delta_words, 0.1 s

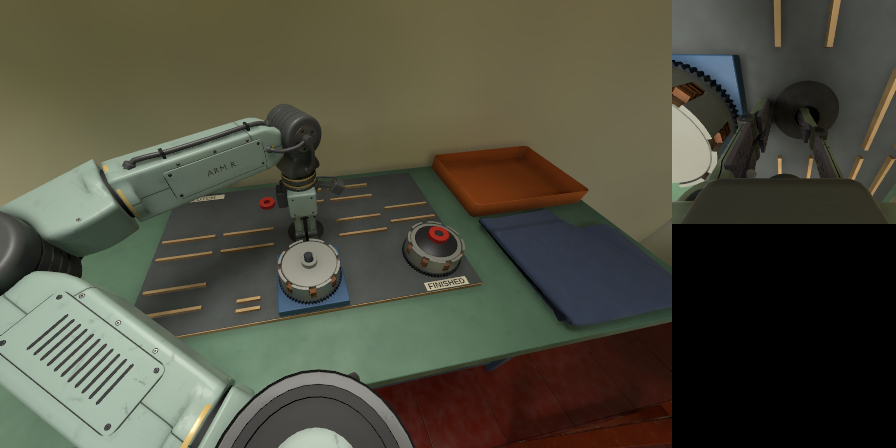R -68 432 391, 0 100 0, -18 0 98, 36. Base. Camera 1313, 0 71 70, 100 0 0

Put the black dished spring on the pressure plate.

R right 0 close 36 B500500500
